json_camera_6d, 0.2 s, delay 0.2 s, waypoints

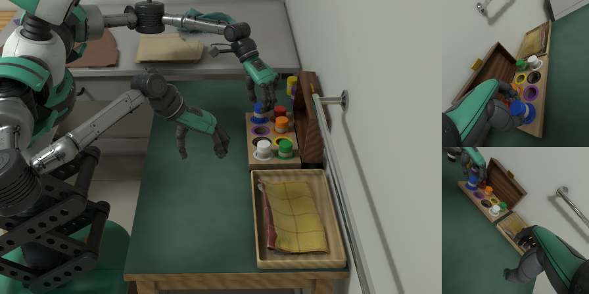R -46 9 1265, 2 82 57, 97 -16 20, 63, tips 15 8 124, 21 86 125, 4 86 125, -13 87 122, -27 89 109. L 114 -118 1588, 8 86 50, -61 -36 71, 29, tips 14 -23 124, 23 -66 125, 6 -67 125, -10 -43 56, -22 -42 51. Base. Camera 898, -2 -82 -58
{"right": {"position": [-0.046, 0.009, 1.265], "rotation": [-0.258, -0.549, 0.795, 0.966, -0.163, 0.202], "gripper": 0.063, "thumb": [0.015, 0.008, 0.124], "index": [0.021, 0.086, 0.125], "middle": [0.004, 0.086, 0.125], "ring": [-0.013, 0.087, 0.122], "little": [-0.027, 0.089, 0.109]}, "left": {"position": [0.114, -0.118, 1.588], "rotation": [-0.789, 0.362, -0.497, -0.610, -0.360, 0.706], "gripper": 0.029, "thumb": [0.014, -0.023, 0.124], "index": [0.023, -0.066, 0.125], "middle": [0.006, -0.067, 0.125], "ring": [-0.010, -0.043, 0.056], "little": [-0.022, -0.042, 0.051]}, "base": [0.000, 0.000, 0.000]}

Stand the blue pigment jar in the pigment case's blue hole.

{"right": {"position": [-0.046, 0.009, 1.265], "rotation": [-0.259, -0.550, 0.794, 0.965, -0.170, 0.197], "gripper": 0.063, "thumb": [0.015, 0.008, 0.124], "index": [0.021, 0.086, 0.125], "middle": [0.004, 0.086, 0.125], "ring": [-0.013, 0.087, 0.122], "little": [-0.027, 0.089, 0.109]}, "left": {"position": [0.114, -0.107, 1.596], "rotation": [-0.789, 0.362, -0.497, -0.610, -0.359, 0.706], "gripper": 0.014, "thumb": [0.015, -0.040, 0.121], "index": [0.022, -0.059, 0.123], "middle": [0.006, -0.059, 0.122], "ring": [-0.011, -0.043, 0.056], "little": [-0.022, -0.042, 0.051]}, "base": [0.000, 0.000, 0.000]}
